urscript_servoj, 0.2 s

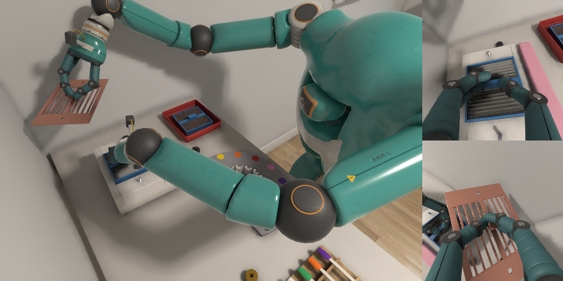R joints 82 45 -14 66 66 -80 52, 737 -217 258, 55 45 -70, 78 -58 24, 2, tips 0 -14 145, 12 -6 142, -12 14 146. L joints 94 29 -64 63 -84 48 -136, 638 -110 107, 20 -68 -71, -98 -8 -20, 19, tips 0 19 145, 12 -11 144, -12 -23 147. Torso joints 429. Base. Camera 589 418 629, -24 -68 -69, -95 32 2
servoj([1.4388, 0.7832, -0.2429, 1.1583, 1.1457, -1.3898, 0.9064]) # right
rq_move(252) # right
set_thumb([0.000, -0.014, 0.145]) # right
set_index([0.012, -0.006, 0.142]) # right
set_middle([-0.012, 0.014, 0.146]) # right
servoj([1.6400, 0.5079, -1.1237, 1.0987, -1.4612, 0.8434, -2.3781]) # left
rq_move(217) # left
set_thumb([0.000, 0.019, 0.145]) # left
set_index([0.012, -0.011, 0.144]) # left
set_middle([-0.012, -0.023, 0.147]) # left
set_torso([0.429])
set_base([0.000, 0.000, 0.0000])

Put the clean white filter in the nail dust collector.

servoj([1.4387, 0.7836, -0.2428, 1.1595, 1.1458, -1.3903, 0.9071]) # right
rq_move(255) # right
set_thumb([0.000, -0.001, 0.140]) # right
set_index([0.012, -0.008, 0.141]) # right
set_middle([-0.012, -0.004, 0.138]) # right
servoj([1.6304, 0.5042, -1.1259, 1.0956, -1.4646, 0.8359, -2.3839]) # left
rq_move(247) # left
set_thumb([0.000, 0.010, 0.141]) # left
set_index([0.012, -0.010, 0.143]) # left
set_middle([-0.012, -0.009, 0.143]) # left
set_base([0.000, 0.000, 0.0001])
